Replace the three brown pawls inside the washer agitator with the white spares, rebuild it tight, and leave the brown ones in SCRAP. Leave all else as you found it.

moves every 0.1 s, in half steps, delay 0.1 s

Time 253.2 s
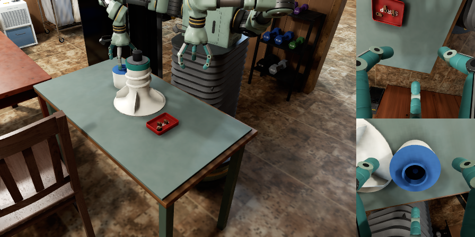C537 R433662582500600500500500600126t500429647i561535647m439535647e408598647 L518625509500600500501500600080t500548647i542476647m458476646e589564510

R503500500
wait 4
R503496500
hold
hold
R503518497
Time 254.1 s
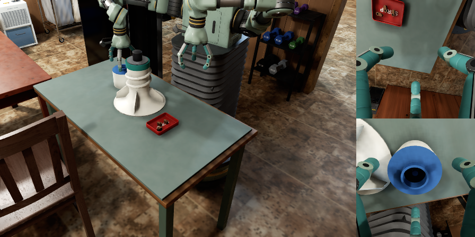C537 R433664582500600500500500600126t500429647i561535647m439535647e408599647 L518625509500600500501500600080t500548647i542476647m458476646e589564510

R503544497
R503576497
R501594499
R501590501
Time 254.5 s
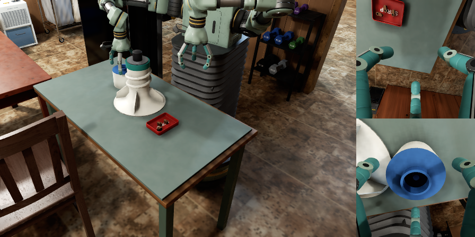C537 R433670581500600500500500600126t500429647i561535647m439535647e407602646 L518625509500600500501500600080t500548647i542476647m458476646e589564510

R501572501
R503542503
hold
R501504501
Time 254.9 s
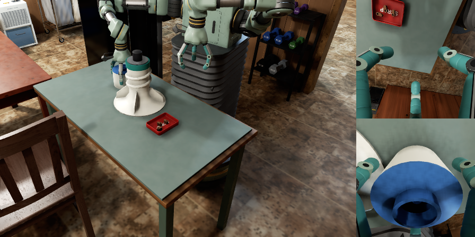C537 R433683581500600500500500600126t500429647i561535647m439535647e407609645 L518625509500600500501500600080t500548647i542476647m458476646e589564510

Rt500505500i497499500m503499500
Rt500513500i491495500m510495500
Ri491495500
Ri491495500m510495500
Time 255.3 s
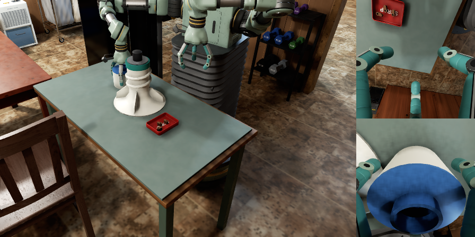C537 R433684581500600500500500600118t500434647i559534647m442534647e407609645 L518625509500600500501500600080t500548647i542476647m458476646e589564510

Rt500504500i491495500m509495500
Rt500500501i491495500m509494500
Rt500518500i470483496m530482496
Rt500536495i451472486m549472485
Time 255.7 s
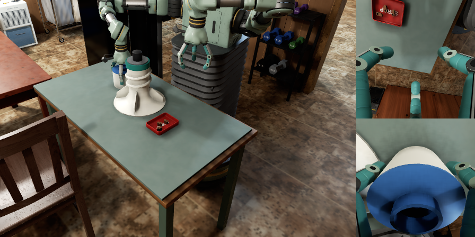C537 R433684581500600500500500600104t500440647i552530647m448530647e407609645 L518625509500600500501500600080t500548647i542476647m458476646e589564510

R503494500t500542492i447470481m553470480
R503476500
R504452498
R510416495
